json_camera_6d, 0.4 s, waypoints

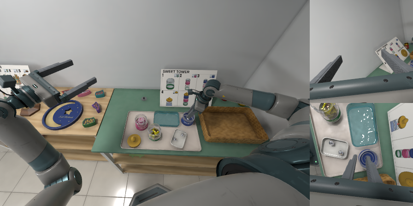R 225 77 791, -21 57 79, 35 -71 61, 29. L -300 -127 487, 54 -58 60, 81 57 -18, 128. Camera 1580, 0 -66 -76
{"right": {"position": [0.225, 0.077, 0.791], "rotation": [-0.914, -0.402, 0.050, 0.347, -0.714, 0.608], "gripper": 0.029}, "left": {"position": [-0.300, -0.127, 0.487], "rotation": [0.239, -0.581, -0.778, 0.805, 0.566, -0.176], "gripper": 0.128}}

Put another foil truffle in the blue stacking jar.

{"right": {"position": [0.176, 0.155, 0.751], "rotation": [-0.811, -0.552, -0.193, 0.338, -0.712, 0.615], "gripper": 0.044}, "left": {"position": [-0.300, -0.127, 0.486], "rotation": [0.239, -0.581, -0.778, 0.806, 0.566, -0.175], "gripper": 0.128}}
